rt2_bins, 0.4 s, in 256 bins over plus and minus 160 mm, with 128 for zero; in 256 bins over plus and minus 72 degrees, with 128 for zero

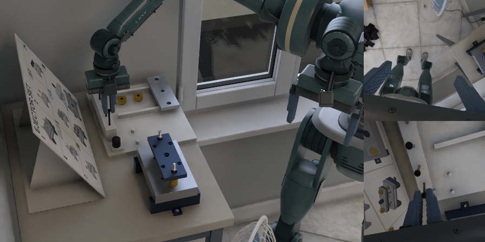R 311 -625 113, 1 0 -100, -75 66 0, 8. L 385 -35 389, 0 0 -100, 0 -100 0, 110. Base. Camera 1318 185 1171, -66 -38 -65, -53 85 4

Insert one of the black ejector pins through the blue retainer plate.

0 128 129 169 128 128 128 254 128 128 128 128 128 128 0 128 128 128
